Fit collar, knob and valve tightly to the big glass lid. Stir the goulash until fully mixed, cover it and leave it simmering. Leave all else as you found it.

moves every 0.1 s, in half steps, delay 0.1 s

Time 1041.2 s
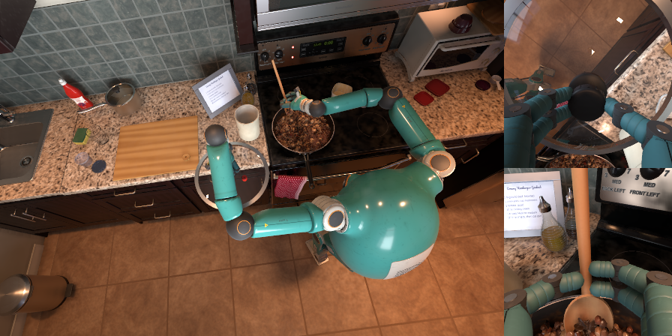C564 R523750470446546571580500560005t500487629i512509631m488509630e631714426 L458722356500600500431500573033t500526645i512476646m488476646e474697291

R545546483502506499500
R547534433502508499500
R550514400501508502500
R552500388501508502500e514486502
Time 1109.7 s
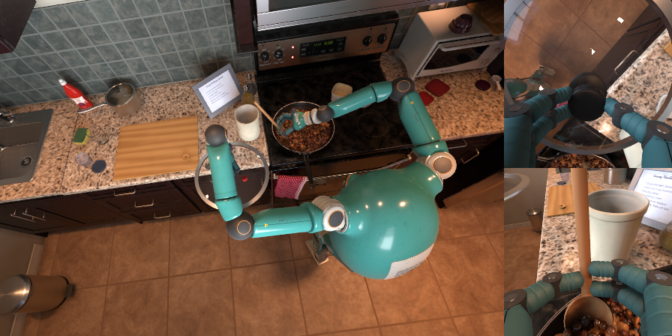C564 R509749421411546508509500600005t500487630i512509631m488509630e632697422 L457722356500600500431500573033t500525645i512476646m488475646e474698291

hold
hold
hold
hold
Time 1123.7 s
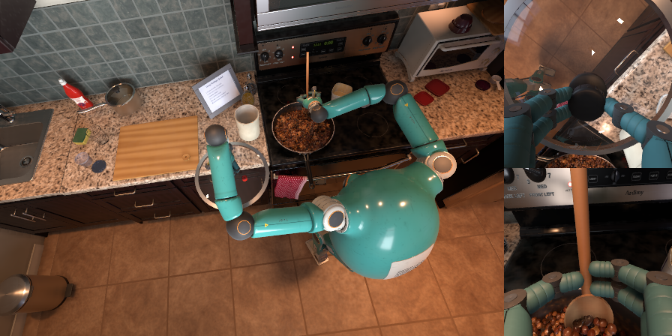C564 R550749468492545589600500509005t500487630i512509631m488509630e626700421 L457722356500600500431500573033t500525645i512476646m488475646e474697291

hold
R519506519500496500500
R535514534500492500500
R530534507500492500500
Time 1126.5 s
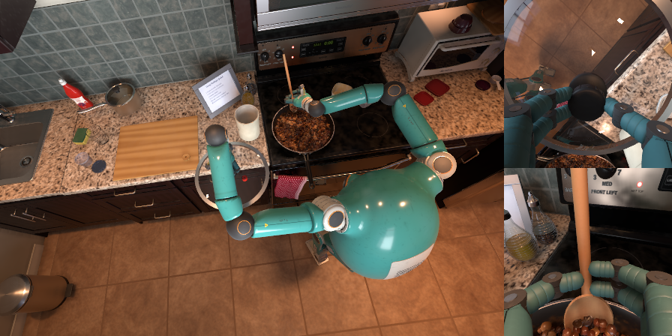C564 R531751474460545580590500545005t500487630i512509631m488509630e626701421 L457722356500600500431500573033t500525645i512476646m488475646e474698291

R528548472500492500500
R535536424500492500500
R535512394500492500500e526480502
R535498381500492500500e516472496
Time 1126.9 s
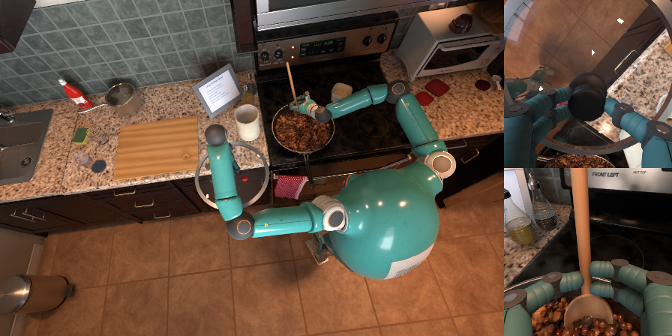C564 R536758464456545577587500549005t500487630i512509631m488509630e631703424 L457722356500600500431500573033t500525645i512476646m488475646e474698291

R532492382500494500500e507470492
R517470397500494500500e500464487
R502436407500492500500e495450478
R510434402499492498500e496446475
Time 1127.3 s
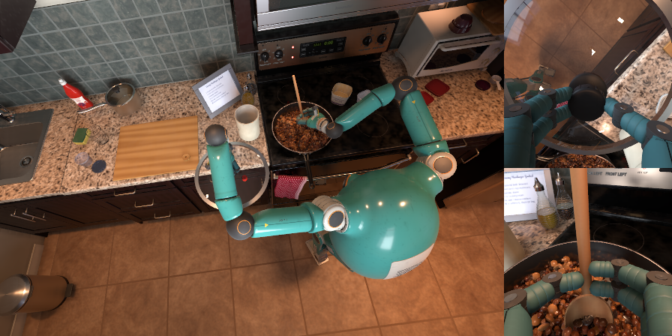C564 R541751437451545574583500555005t500487630i512509631m488509630e633693421 L457722356500600500431500573033t500525645i512476646m488475646e474697291

R526444397500494500500e499446471
R542484406500494500500
R543526426500492500500
R512552467500492500500
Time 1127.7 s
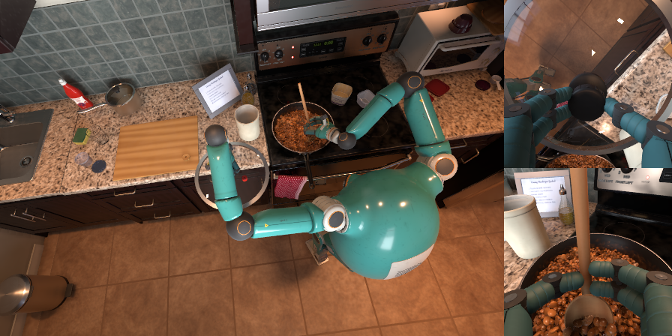C564 R548747417446545572580500560005t500487630i512509631m488509630e632687418 L457722355500600500431500573033t500525645i512476646m488475646e474697291

R472554507500492500500
R442540550499492498500e485534510
R429520584499492498500e499526512
R426506601498492501500e501524511
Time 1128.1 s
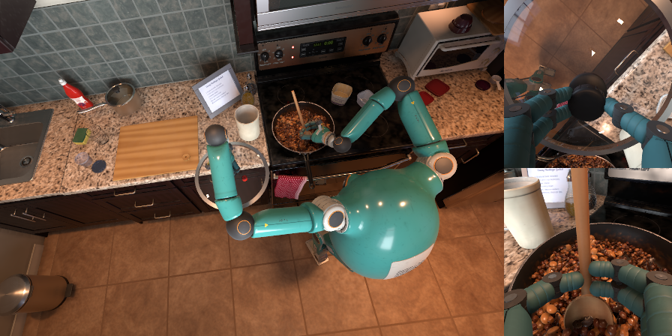C564 R538755426443546568577500564005t500487630i512509631m488509630e629694420 L457722356500600500431500573033t500525645i512476646m488475646e474697291

R425500604499492503500e496526509
R422496601501492502500e480524501
R422492597500492500500
R431474585500492500500
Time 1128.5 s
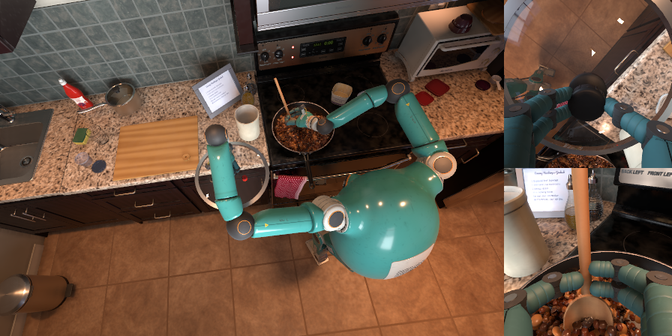C564 R521755448439546565573500568005t500487630i512509631m488509630e625699420 L457722356500600500431500573033t500525645i512476646m488475646e474697291

R446460575501492502500
R455472566501492502500
R466500556501492502500
R501530529501492502500
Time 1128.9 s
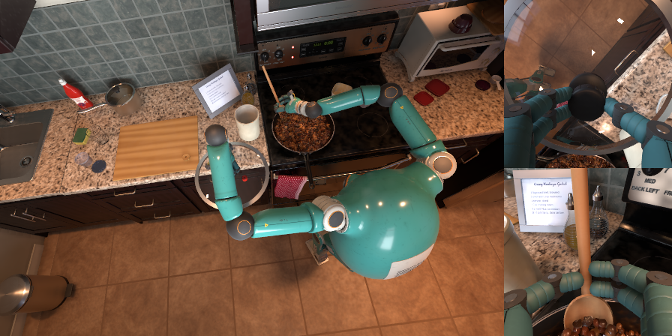C564 R510751462435545561569500573005t500487630i512509631m488509630e620703419 L457722356500600500431500573033t500525645i512476646m488475646e474697291

R539548498500492500500
R574534464500492500500
R594512438501492502500
R599500426501492502500
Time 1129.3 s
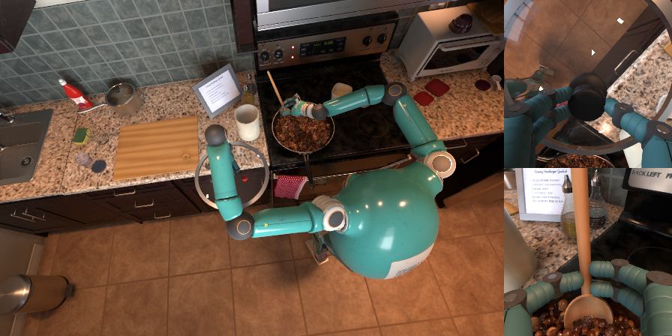C564 R524758456432545558564500577005t500487630i512509631m488509630e635705426 L457722356500600500431500573033t500525645i512476646m488475646e474697291

R596494424500492500500
R577466427499492498500e572458499
R558440430499492498500e556440487
R564434429497492499500e565442482
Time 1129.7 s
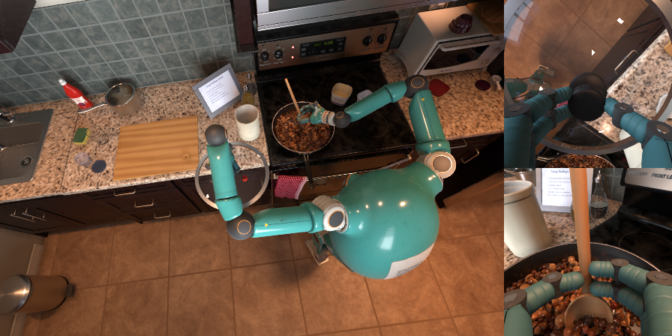C564 R539753442428545554560500580005t500487630i512509631m488509630e648700427 L457722356500600499431501573033t500525645i512476646m488475646e474698291

R577442436499494498500e577452483
R554464461500496500500e550468483
R520490487
hold
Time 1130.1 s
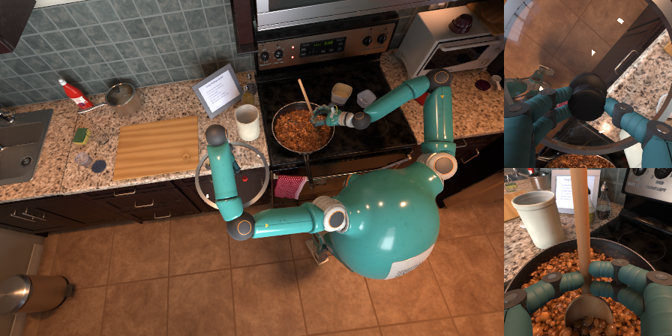C564 R552743431426545551557500582005t500487630i512509631m488509630e662690424 L458722356500600499431501573033t500525645i512476646m488475646e474698291

R496496502
hold
hold
hold
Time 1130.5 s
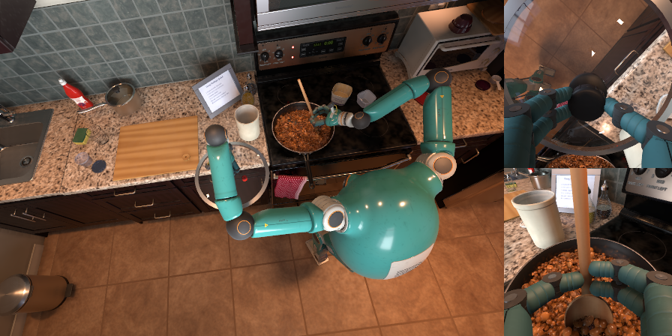C564 R551743431426545551557500582005t500487630i512509631m488509630e661690423 L457722356500600500431500573033t500525645i512476646m488475646e474698291

hold
R477488503500476500500
R453476504501452502500
R448474504501442502500e510488493
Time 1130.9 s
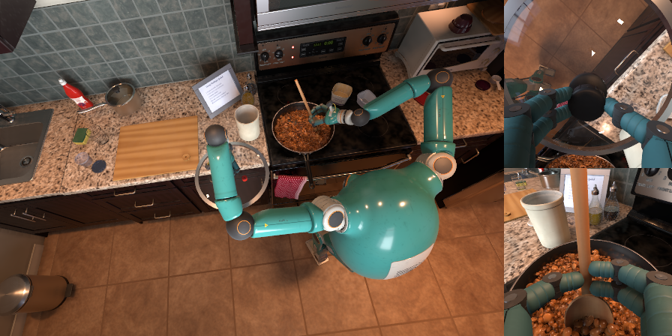C564 R546740431419545537542500591005t500487630i512509631m488509630e664690423 L457722356500600500431500573033t500525645i512476646m488475646e474698291

R450480503499442503500e488470486
R450484503499442503500
R451490505499442503500
R454490506500442504500e416466476
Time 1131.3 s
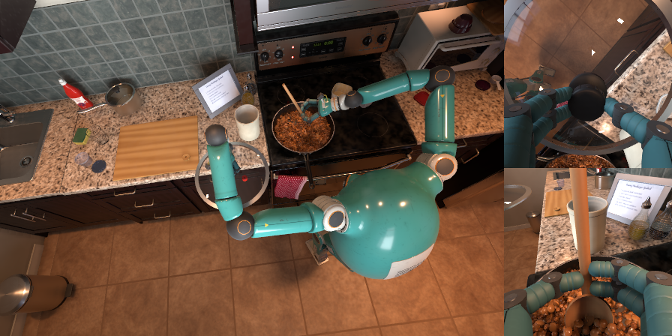C564 R535737431410544499500500600005t500487630i512509631m488509630e655681418 L457722356500600500431500573033t500525645i512476646m488475646e474697291

R459494503499446503500e417500491
R478500500499466498500 Lt500470487i500524491
hold
hold
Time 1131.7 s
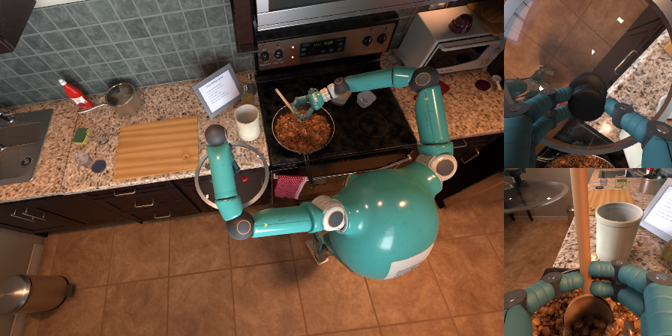C564 R529737431413544476474500596005t500487630i512509631m488509630e643681417 L457722356500600499431501573033t500526645i512476646m488475646e474698291

hold
hold
hold
hold
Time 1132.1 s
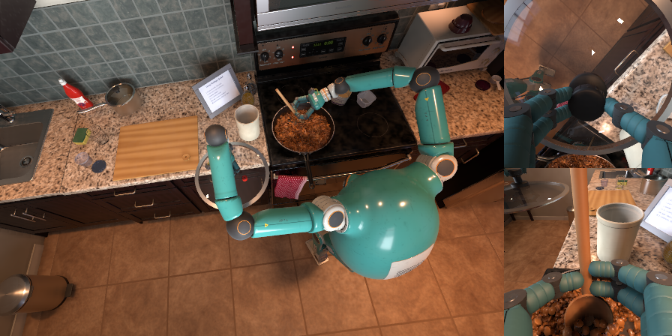C564 R529737431413544476474500597005t500487630i512509631m488509630e643681417 L457722356500600500431500573033t500526645i512476646m488475646e474698291

hold
R514496502496500518500
R530492505491500534500
R541492510488500542500
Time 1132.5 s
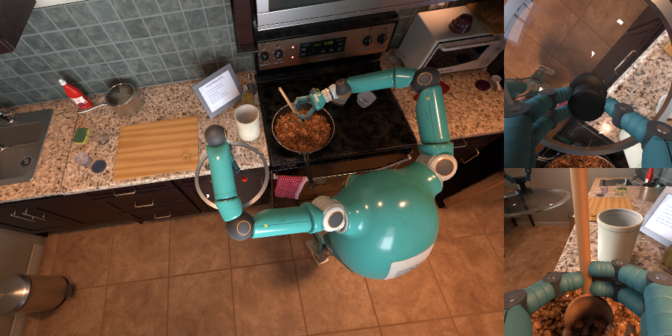C564 R531736431410535476474500597005t500487630i512509631m488509630e646683419 L457722355500600500431500573033t500526645i512476646m488475646e474698291

R543488509488500547500
R543488509487500549500
R543486509488498551500
R540484508487498549500
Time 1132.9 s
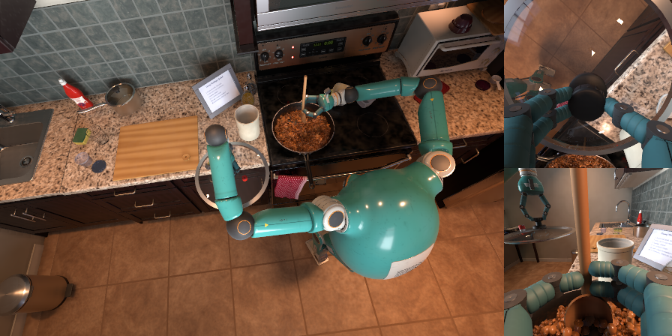C564 R541732434404495474474500597005t500487630i512509631m488509630e667711430 L457722356500600500431500573033t500526645i512476646m488475646e474698291

R539482509485500550500
R539480509485500550500
R537478510487500549500e503572501
R536474509488500551500e493564499
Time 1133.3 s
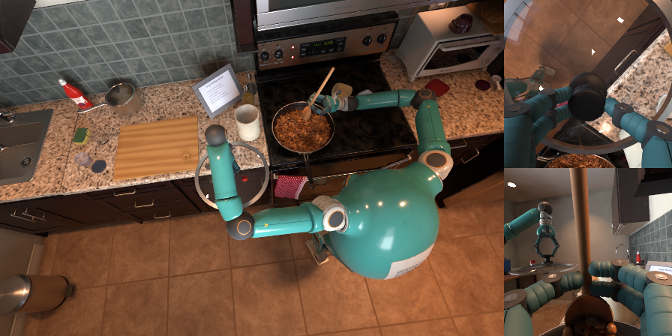C564 R549728436411462476474501597005t500487630i512509631m488509630e671726431 L457722356500600500431500573033t500526645i512476646m488475646e474698291

R533472503487500549500
R530472489489500544500
R528448476490500537500
R517342480493500522500e510452502
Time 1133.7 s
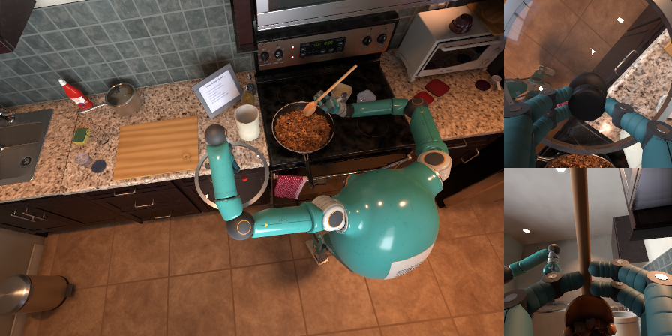C564 R557718435431430482475501597005t500487630i512509631m488509630e669740430 L457722356500600499431500573033t500526645i512476646m488475646e474698291

R506250490e516382505
R503310492502498499500
R501462497
R499636507
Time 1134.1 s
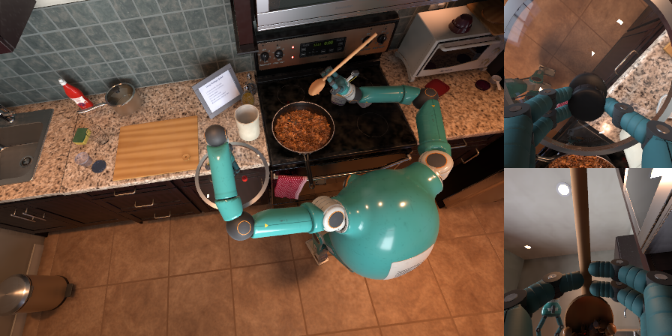C564 R558684434433428482474500597005t500487630i512509631m488509630e672724431 L457722355500600500431500573033t500526645i512476646m488475646e474698291

R500724504e483614498
R501550502e495524498
R500320496e510410502
R501316488e509406500
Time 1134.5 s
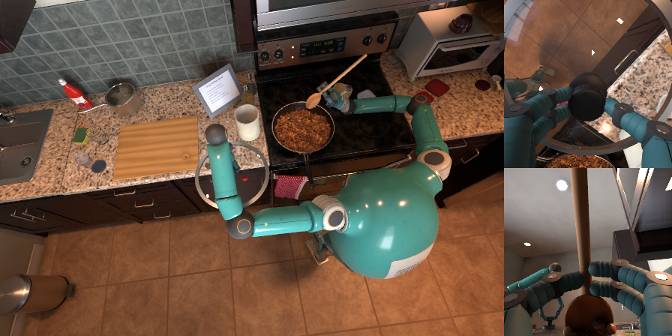C564 R558698435434427482474500597005t500487630i512509631m488509630e670736431 L457722356500600500431500573033t500526645i512476646m488475646e474698291

R500466496499500498500e504480500
R500638509e494568501
R500726509e485614497
R501548502e497524499
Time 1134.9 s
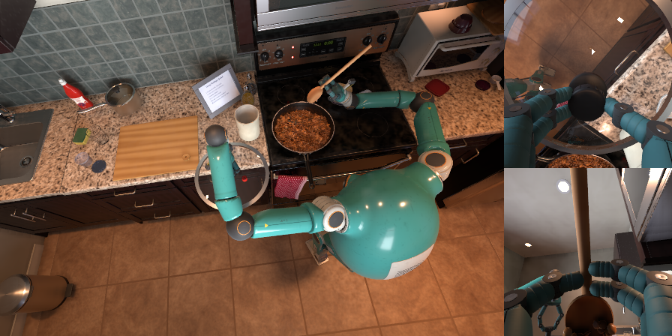C564 R558703434433428483474501597005t500487630i512509631m488509630e671730431 L457722356500600499431501573033t500526645i512476646m488475646e474698291

R500322496e510410502
R501316488e513406500
R502460495e506478499
R500640509e496570500
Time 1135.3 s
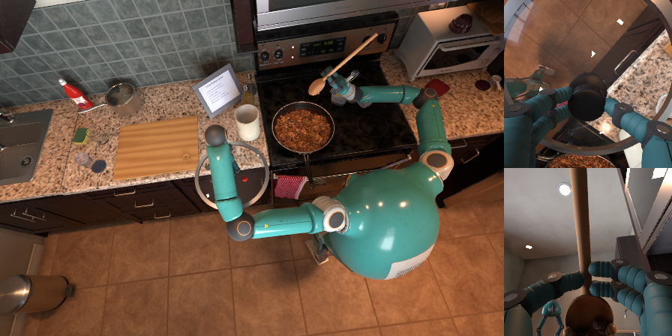C564 R558683433434427482474500597005t500487630i512509631m488509630e671724431 L457722355500600500431500573033t500526645i512476646m488475646e474697291

R502722508e485612497
R501550502e496526500
R499322494e511410503
R501314488
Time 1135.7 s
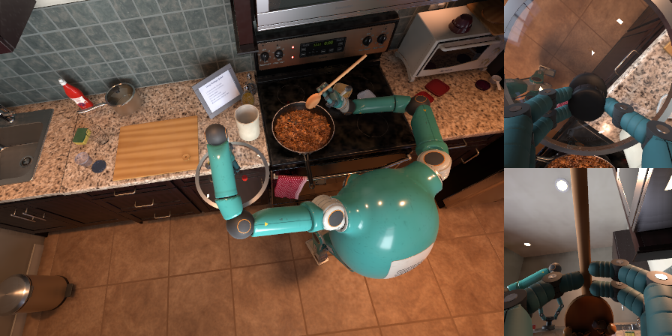C564 R558691435434427482474500597005t500487630i512509631m488509631e671728431 L457722356500600500431500573033t500526645i512476646m488475646e474698291

R502460495
R500636509
R500746509e482622496
R503692501e481592494
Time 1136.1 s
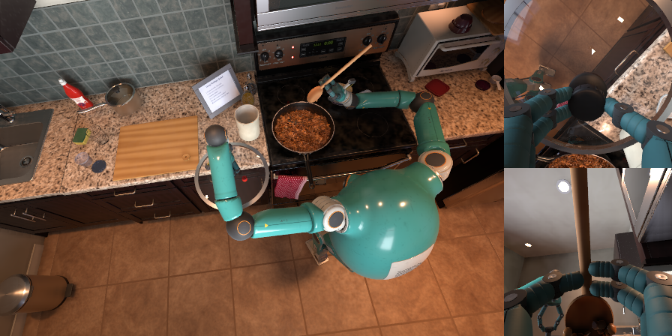C564 R558711435433428483474501597005t500487630i512509631m488509631e670738430 L457722356500600499431501573033t500526645i512476646m488475646e474698291

R502564495
R500504496
hold
Ri500486491
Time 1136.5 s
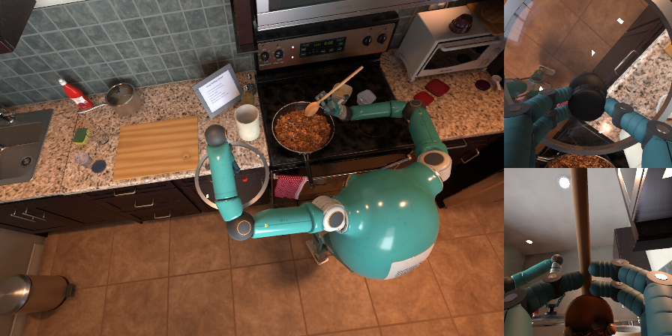C564 R558719434433428482474500597005t500487630i512509631m488509631e668742430 L457722355500600500431500573033t500526645i512476646m488475646e474698291

hold
hold
hold
hold
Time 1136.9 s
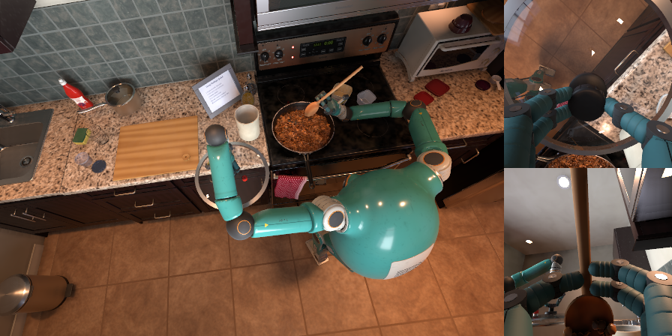C564 R558720434433428482474500597005t500487630i512509631m488509631e668742430 L457722356500600500431500573033t500526645i512476646m488475646e474698291

hold
R502486499
R500454500498500505500
R495342498489498544500
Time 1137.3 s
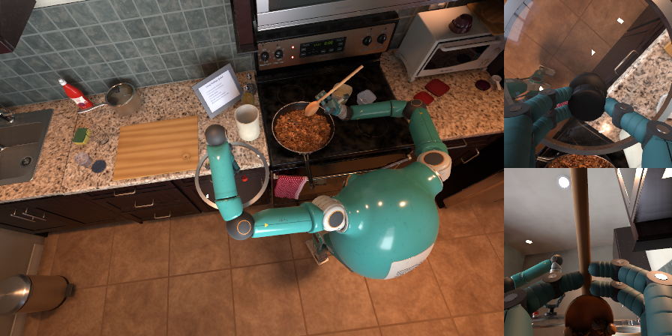C564 R558715434434426483474500597005t500487630i512509631m488509631e669741430 L457722356500600500431500573033t500526645i512476646m488475646e474698291

R491250496481498577500e386484507
R495316496485500557500e407480503
R502456499494502514500e478494500
R509634504509502461500e569516498
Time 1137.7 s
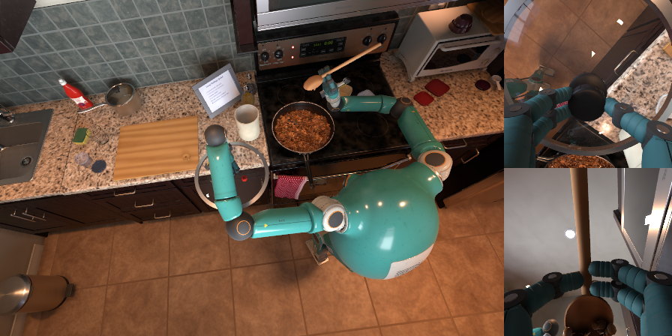C564 R557680433465407490473500596005t500487630i512509631m488509631e653738431 L457722355500600500431500573033t500526645i512476646m488475646e474697291

R513718504519500432500e605516495
R506546504503500485500e524504499
R494324496485500555500e414486504
R488320490485498555500
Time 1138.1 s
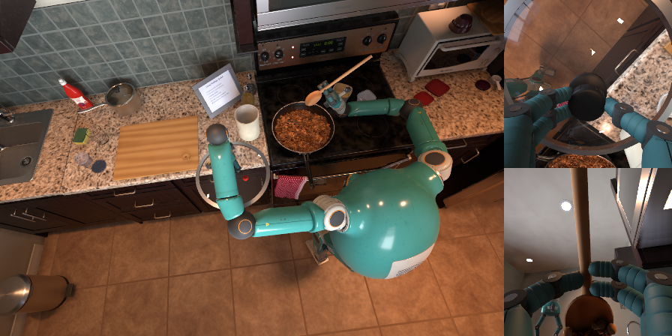C564 R559696435451414487474500597005t500487630i512509631m488509631e664741431 L458721356500600499431500573033t500526645i512476646m488475646e474698291

R496458497496500513500
R511632508511502461500
R515718508519500432500e608514496
R508546503502500486500e523500502
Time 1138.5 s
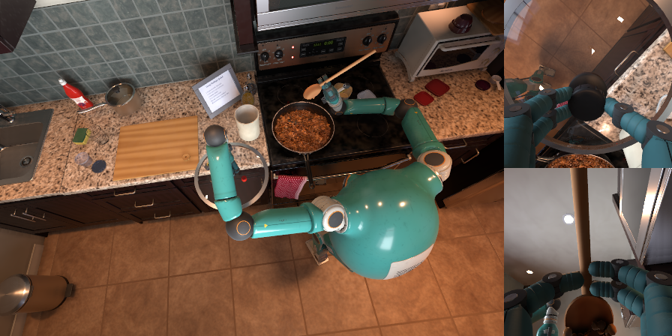C564 R558706434442420484474500597005t500487629i512509631m488509631e665741430 L458722356500600499431500573033t500526645i512476646m488475646e474698291

R493322495485500555500e414482504
R486318489487498554500
R496456497496500513500
R511634508508502460500
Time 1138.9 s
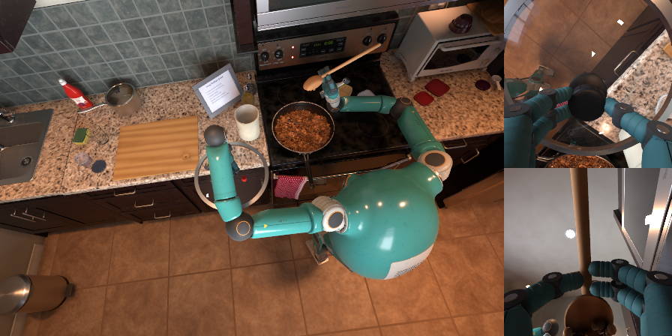C564 R557682433464407490473500596005t500487629i512509631m488509631e653738431 L456722355500600500431501573033t500526645i512476646m488475646e474697291

R517718507517502433500e608514496
R508544503504500487500e523500502
R493320495487498554500e412484505
R486320491487498554500e407480503
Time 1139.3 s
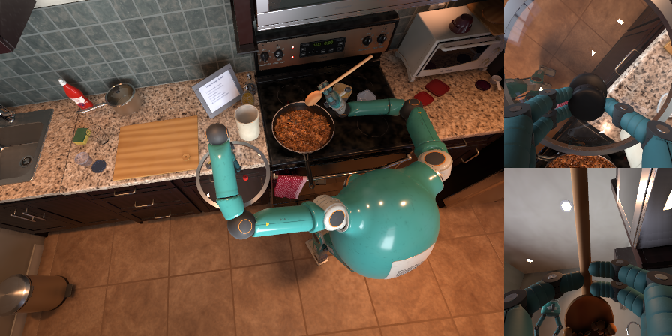C564 R558688434458410488474500596005t500487629i512509631m488509631e657739431 L458721356500600500431500573033t500526645i512476646m488475646e474698291

R498456496494500514500e475496499
R510632506509502461500e569516498
R515738508520500425500e614512493
R512684505514500441500e580506493
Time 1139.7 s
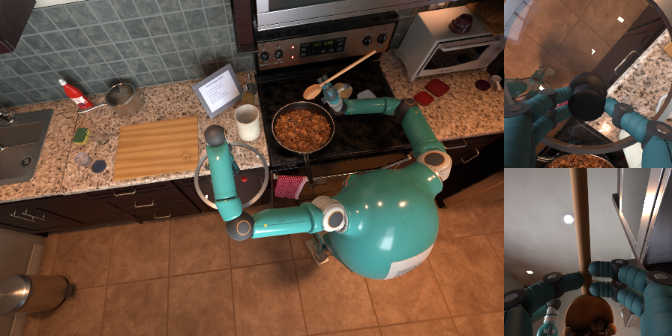C564 R558700434447416486474500597005t500487629i512509631m488509631e659739431 L457722356500600500431500573033t500526645i512476646m488475646e474697291

R504564500e528498497
R495506496
hold
hold
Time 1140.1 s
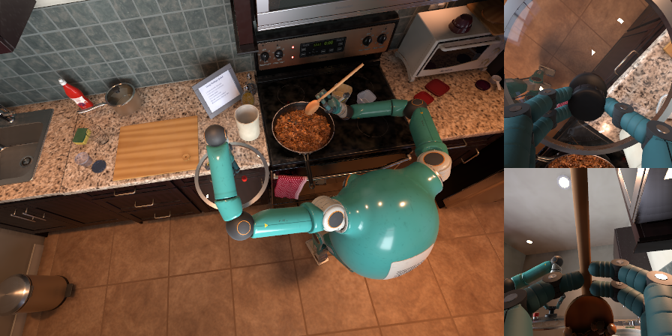C564 R558717434433428482474500596005t500487629i512509631m488509631e669740430 L457722355500600500431500573033t500526645i512476646m488475646e474697291

hold
hold
hold
hold
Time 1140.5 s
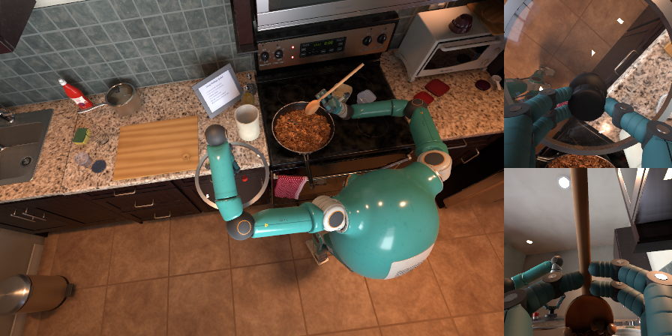C564 R558717434433428482474500596005t500487629i512509631m488509631e669740430 L457722356500600500431500573033t500526645i512476646m488475646e474697291

hold
hold
R512492485529520512500
R523488470556540525500
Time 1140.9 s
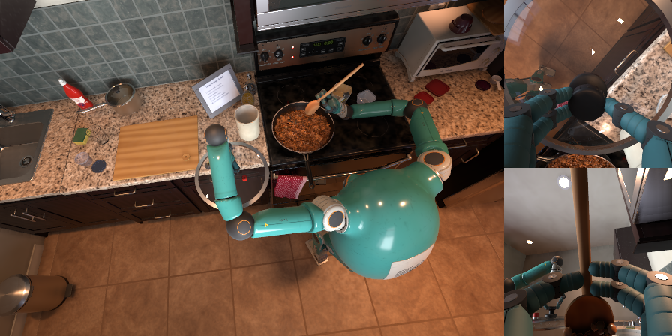C564 R558716434434428481476497597005t500487629i512509631m488509631e669740430 L457722356500600500431500573033t500526645i512476646m488475646e474697291

R524492463566546531500
R520498460566548531500e501512497
R517504460566548531500e501510497
R514488461567544533500e496502500
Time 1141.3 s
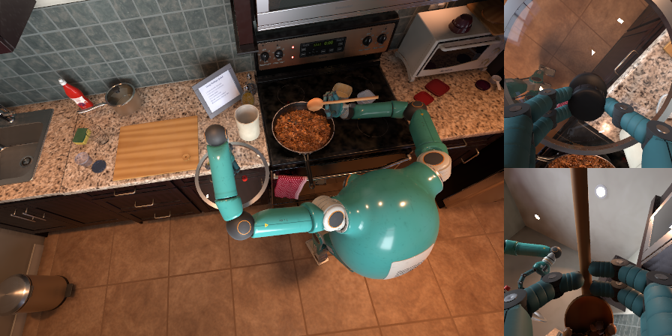C564 R563715425441426468516450585005t500487629i512509631m488509631e670743429 L457722356500600500431500573033t500526645i512476646m488475646e474697291

R505394479564528546500e462460513
R498286496564510559500e416404521
R496296500550500549500e413400514
R498398496521498523500i500486492m500485489
